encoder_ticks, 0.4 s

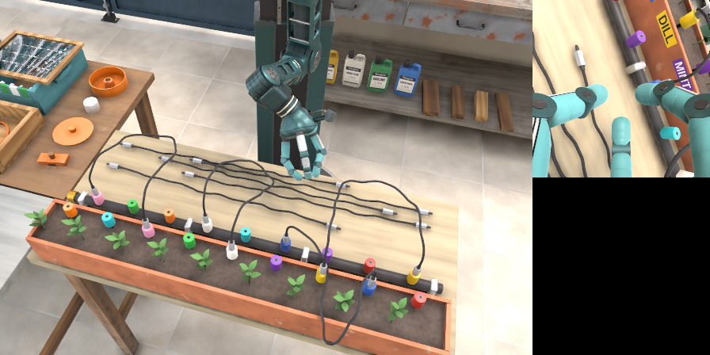R joints 27 -15 130 55 -107 34, 407 20 136, 77 20 -60, 42 -87 24, 30, tips 0 -23 153, 20 12 152, -20 11 152. Torso joints 715. Base. Camera 1106 -78 982, -63 0 -78, 0 100 0
2351,1882,3529,2678,829,2435,30,0,-23,153,20,12,152,-20,11,152,715,0,0,2048

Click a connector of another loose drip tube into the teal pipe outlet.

2375,1850,3430,2843,894,2666,30,0,-23,153,20,11,152,-20,11,152,715,0,0,2048
